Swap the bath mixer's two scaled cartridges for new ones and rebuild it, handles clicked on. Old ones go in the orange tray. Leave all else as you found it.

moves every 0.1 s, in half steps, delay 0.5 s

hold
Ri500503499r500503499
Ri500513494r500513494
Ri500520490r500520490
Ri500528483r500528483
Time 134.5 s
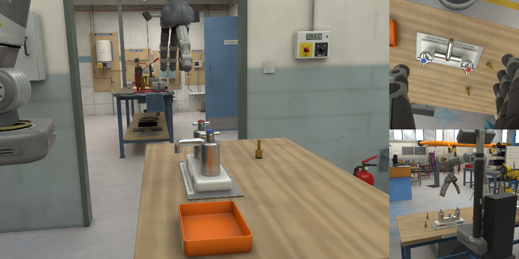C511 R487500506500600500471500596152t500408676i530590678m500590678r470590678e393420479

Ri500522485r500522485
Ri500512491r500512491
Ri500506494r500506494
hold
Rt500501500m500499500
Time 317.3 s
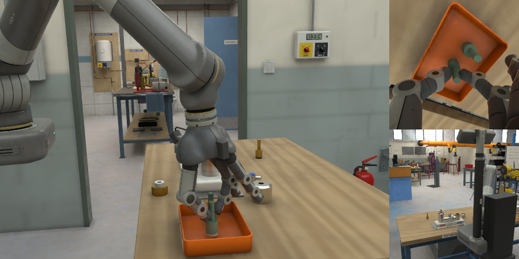C511 R506573411508599506580490559012t500483675i530595676m500518676r470605673e427445437

R521452560498474498500i500508493r500505495
R530470581496470497500r500505496
R534480594496472497500
R534488598498476498500
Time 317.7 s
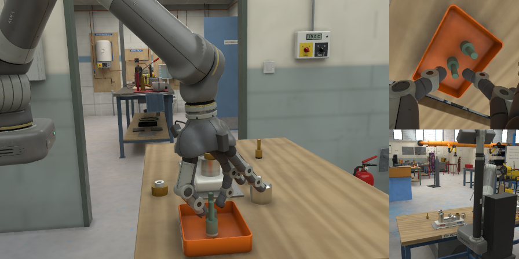C511 R506567411508599506580490559027t500474676i530615665m500525678r470615665e426443438

R533492598498476498500
R534494596498476498500
R533494598500478498500
R532498598500478498500
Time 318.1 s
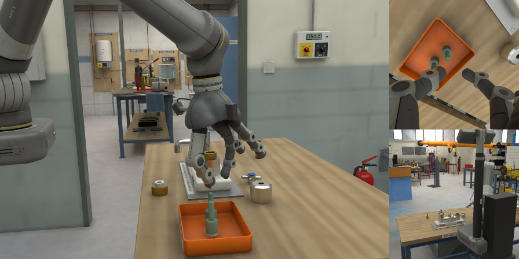C511 R511557425509599505567490574027t500474676i530624658m500524678r470623658e423438444

R534500598499478496500
R534500598499478496500
R534500598501478496500
R534500598501478496500
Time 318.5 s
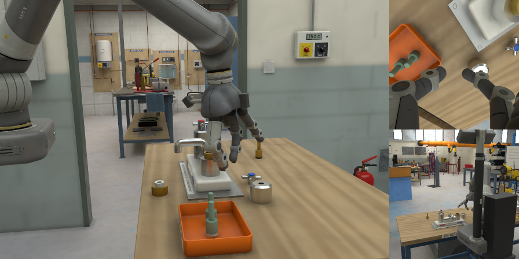C511 R519555447510599506552490585027t500474676i530624657m500524678r470625657e426438452

R534502598499478496500
R534502598499480496500
R534504596501480496500
R534504596501478496500
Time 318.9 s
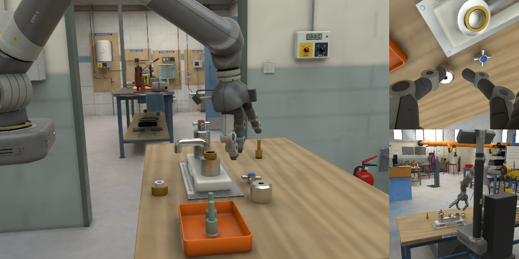C511 R526555469511599507536490593027t500474676i530624657m500524678r470625657e431440458

R534504596501478496500
R532504598501478496500
R532506596501478496500
R534506596501478496500
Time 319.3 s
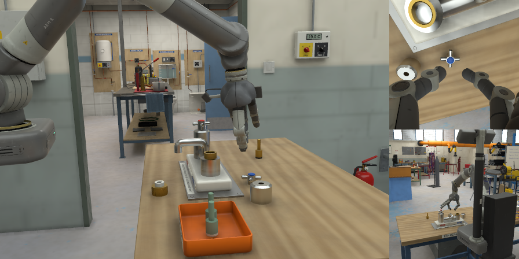C511 R534556492512599508520490597027t500474676i530624657m500524678r470625657e437444466

R533506598501478496500
R534508598501476494500
R534510596501476494500
R534510596503474496500
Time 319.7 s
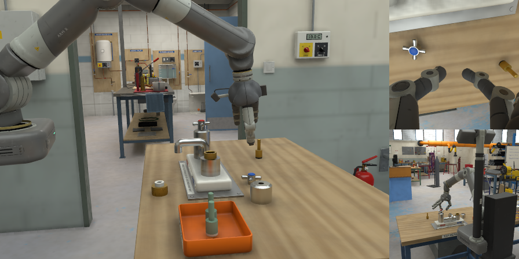C511 R541557514513599510503490599027t500474676i530624657m500524678r470625657e445451475

R532512592503474496500
R527514575503474494500
R520512556503474494500
R512506528501484496500
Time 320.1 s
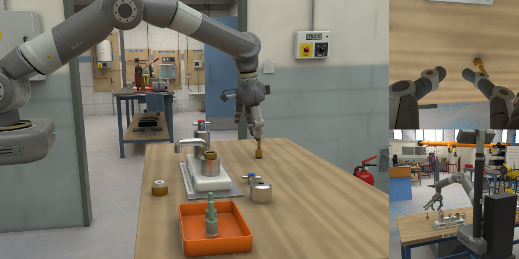C511 R549558535513598513485490598027t500474676i530624657m500524678r470625657e452463486

R505502509
R500498500502500498500
hold
hold
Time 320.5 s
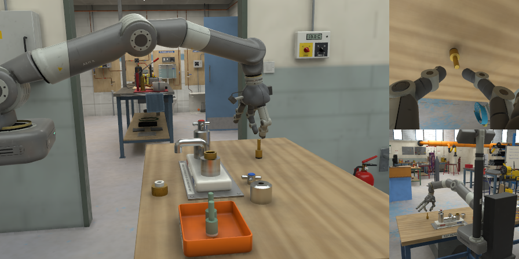C511 R555561554512598517465489593027t500474676i530624657m500524678r470625657e458479498

R501526496
R499552494498500502500
R499554496
R500540500
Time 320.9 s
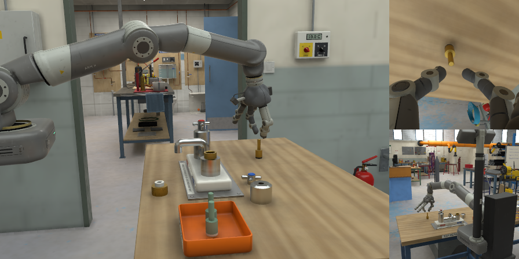C511 R556562557513598518460489591027t500474676i530624657m500524678r470625657e459484501

R498518498
R500504498
R500500500
hold
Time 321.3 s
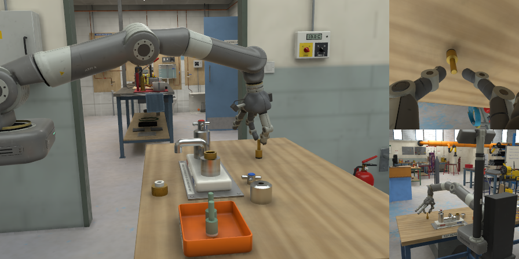C511 R556569556512598517460489591027t500474676i530624657m500524678r470625657e460486501

Rt500504500m500497500
Rt500505500m500496500
hold
Rt500505500m500496500
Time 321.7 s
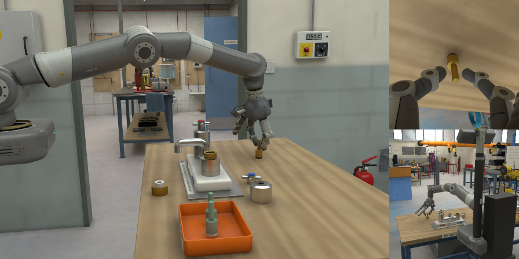C511 R556573555512598517460489591027t500474676i530624657m500524678r470625657e460487500

Rt500505500m500496500
Rt500505500
Rt500505500m500496500
Rt500505500m500496500
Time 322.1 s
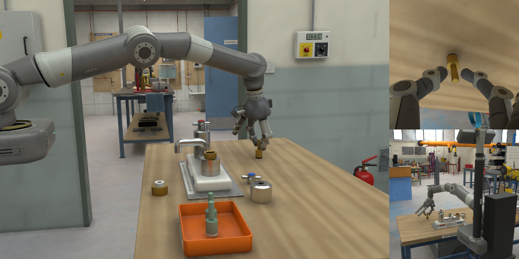C511 R556573556512598517460489591022t500477676i530624657m500522678r470625657e460487500

Rt500505500
Rt500505498i500499501m500493497r500499501
Rt500516492i500494505m500475488r500496503
Rt500526485i500493506m500459476r500493506
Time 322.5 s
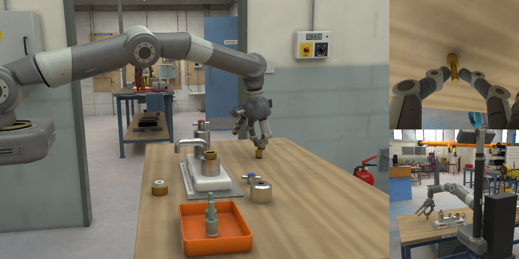C511 R556573556512598517460489591012t500482676i530624657m500518678r470625657e460487500

Rt500529483i500492506m500456472r500493506
Rt500529484i500492506m500456472r500492506
Ri500492506r500492506
Ri500492505r500492506
R498496498500502500500i500492505r500492505
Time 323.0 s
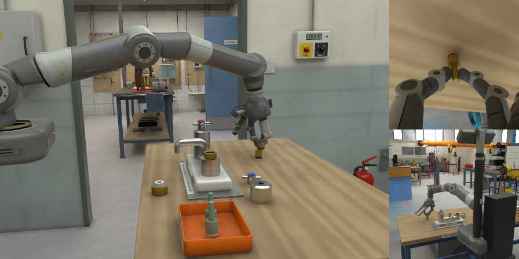C511 R556573556512598517460489591006t500486676i530623658m500515677r470623658e460487500

R495480493500506500500i500492505r500492505
R490464484500512500500i500492505
R477458464500518500500i500492505r500494503
R464460446500524500500e474410445
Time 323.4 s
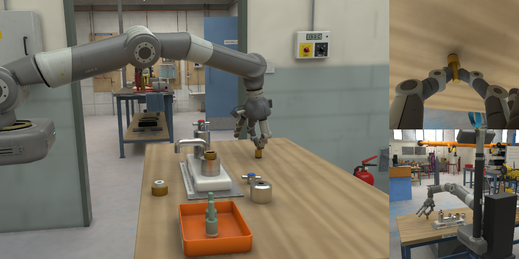C511 R556573556512598517460489591004t500487675i530613666m500514677r470614666e460487500

R454458428500526500500i500496502r500495503e465404438
R447458421502526502500r500495502
R444458419500528502500
R444460419500528502500i500499500
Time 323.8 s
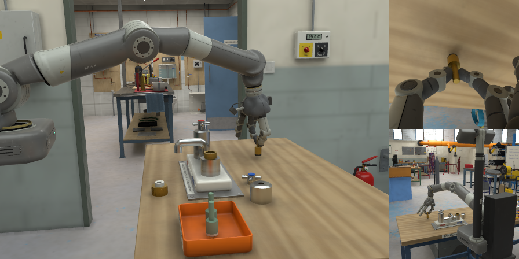C511 R555569554513598516465489593004t500487675i530604672m500514677r470605672e459482499

R444462417500526502500i500498500r500497501
R446464415500524502500
R446464417500524502500
R444464417500526502500
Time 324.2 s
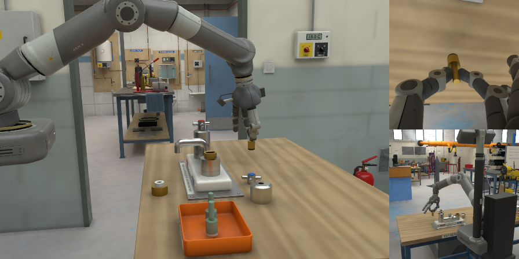C511 R545560539517598514484489598004t500487675i530597676m500514677r470599675e451461486

R444466415498526502500
R444468415498528502500
R444470415500528502500
R444474415499530504500
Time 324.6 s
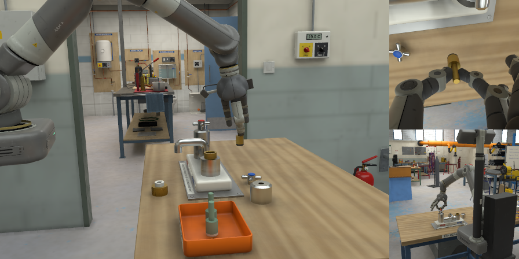C511 R533552520519598511504488599004t500487675i530595676m500514677r470595676e437443477

R451486424500530502500
R461500439500530502500
R476506462500522502500
hold
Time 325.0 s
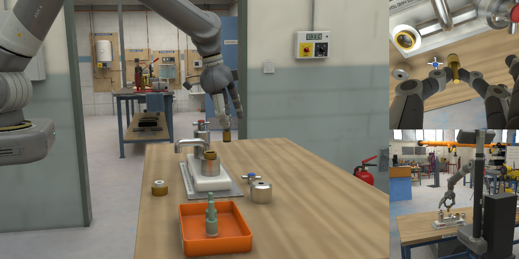C511 R521544501521597506525489596004t500487675i530595676m500514677r470594676e422431472

hold
R500498502498500502500
R500498500
hold
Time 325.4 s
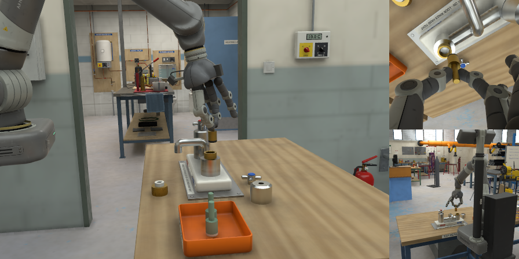C511 R509541484522598502547488588004t500487675i530595676m500514677r470594676e409425470

R500506498
R500516498
R500522498
R502520498
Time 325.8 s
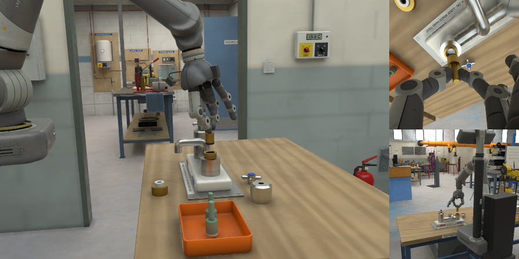C511 R508541483521598500550489586004t500487675i530595676m500514677r470594676e409425470

R500518498
R500514500
R500512500
R500512500
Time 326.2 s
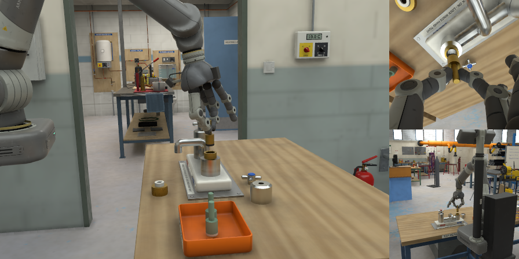C511 R508543482521598500550490586004t500487675i530595676m500514677r470594676e410425470

R500516500
R500522500
R500526500
R498526500
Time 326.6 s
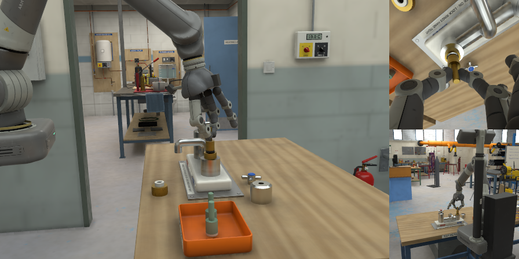C511 R509547482521598500550490586004t500487675i530595676m500514677r470594676e412426470

R498520500
hold
R500508500502500502500
R500504500
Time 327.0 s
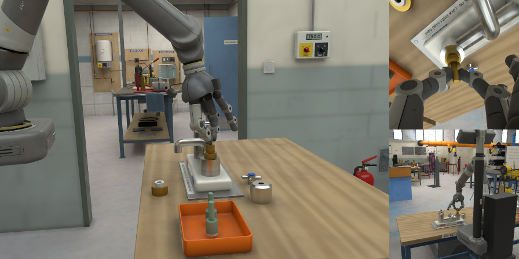C511 R509550482521598500550489586004t500487675i530595676m500514677r470594676e414427469

R500502500
hold
hold
Rt500503496i500493502m500483491r500495501
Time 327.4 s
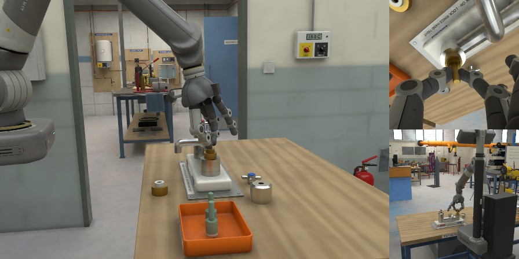C511 R509553482521598500550489586004t500487674i530595676m500514677r470594676e415428469

Rt500485499i500490503m500508499r500490503
Rt500488496i500480507r500480507
Rt500488496i500480506m500508498r500480506
Rt500480500i500480505m500511500r500480505
Rt500483503i500479504m500515502r500479503
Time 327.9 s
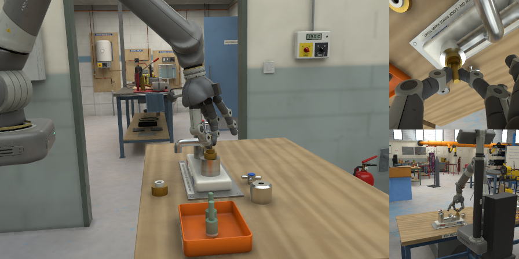C511 R509553482520598501550489586004t500487674i530595676m500514677r470594676e415428469

Rt500487504i500479502m500517503r500479502
Rt500495503i500482501m500513502r500482501
Rt500498502i500487500m500507501r500487500
Ri500490499r500491499
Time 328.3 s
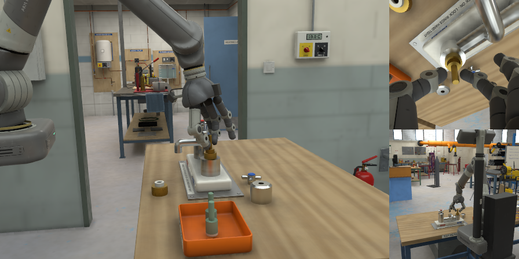C511 R509553482520598501550489586024t500474671i530574682m500521675r470574683e415428469

Ri500492498r500493498
Ri500494498r500494498
R500494500500498500500i500494498r500494498
R496462499500494502500i500494498r500494498
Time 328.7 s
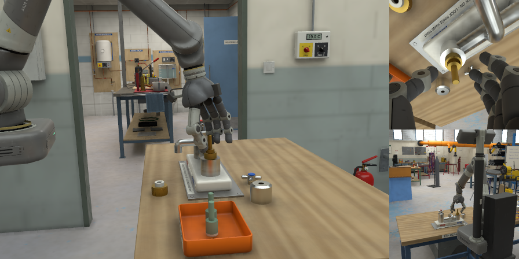C511 R509553482520598501550489586056t500459675i530551685m500538677r470551685e415428469

R488428496499486504500i500494497r500494497
R463418488499468506500i500494497r500494497
R438426482498452510500i500495497r500494497
R419446475496444514500i500496498
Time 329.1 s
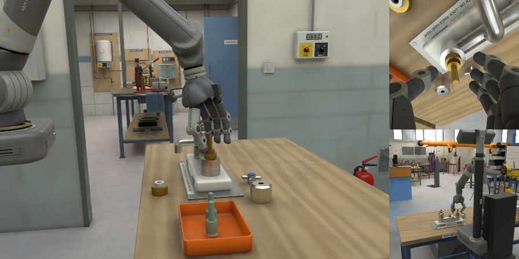C511 R509553482520598501550489586057t500459676i530541683m500540678r470541683e415428469

R407470474496442516500
R409510474494444513500
R418546477494448511500
R436576484494456511500
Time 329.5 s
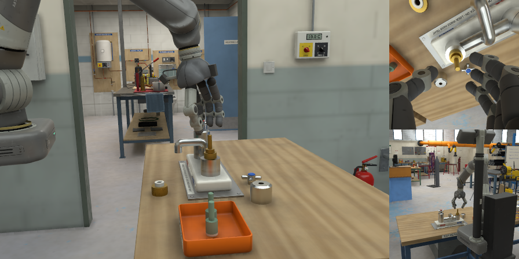C511 R503539480517599503534491594057t500459676i530534680m500540678r470534680e407424468

R455594487495468507500
R473602492495476505500
R483600495495484503500
R490588498498490502500
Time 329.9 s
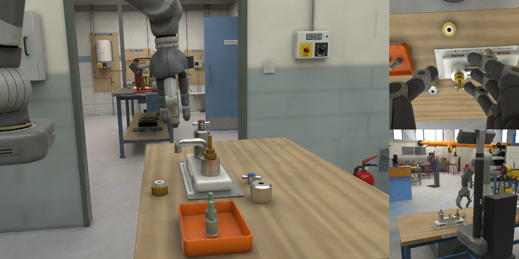C511 R483536475506600504492497600057t500459676i530531678m500540678r470531678e393420470

R496570499498494500500
R498538500500496500500
hold
hold
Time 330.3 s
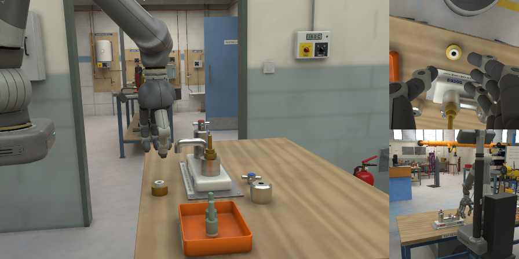C511 R474557472500600501468499595057t500459676i530531678m500540678r470531678e398421467

R500528500
R500558498
R502558498
R500540500
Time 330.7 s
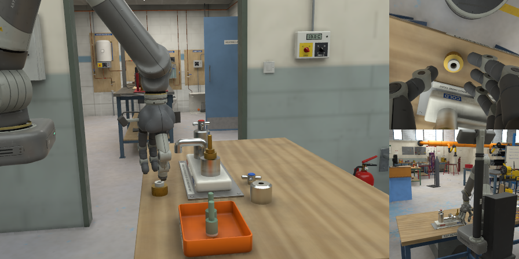C511 R473569472499600500464499593057t500459676i530531678m500540678r470531678e409426464

R498520500498500498500
hold
hold
hold
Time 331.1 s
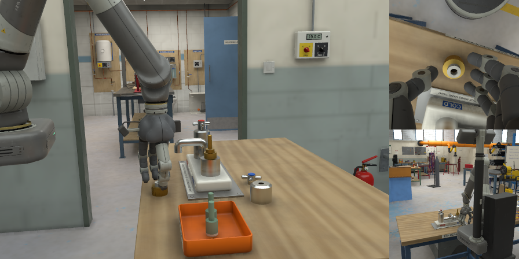C511 R473577472499600501464499593057t500459676i530531678m500540678r470531678e414428462

Rt500510500m500489500
Rm500489501
Rm500489501
Rm500492500
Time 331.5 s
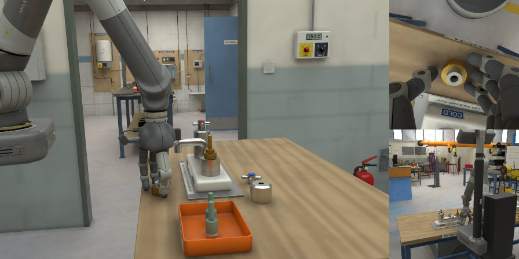C511 R473581472500600500464500593057t500459676i530531678m500540678r470531678e418430462

Rt500505500m500488499
Rt500507500m500486498
Rt500509499m500485497
Rt500511498m500483495
